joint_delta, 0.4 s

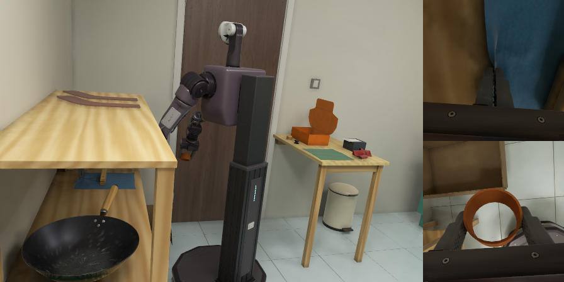R joints 49 30 -84 99 -64 -56 -6, 435 -70 781, 37 -3 -93, -49 -86 -16, 66. L joints 22 18 37 62 1 -89 -73, 467 570 778, 1 1 -100, -52 -85 -1, 2. Torso joints 766. Base. Camera -1060 1257 1409, 67 -70 -25, -70 -71 9

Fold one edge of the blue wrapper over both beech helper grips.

R500500500500500500500497 L388432478772511415529498 B500500500
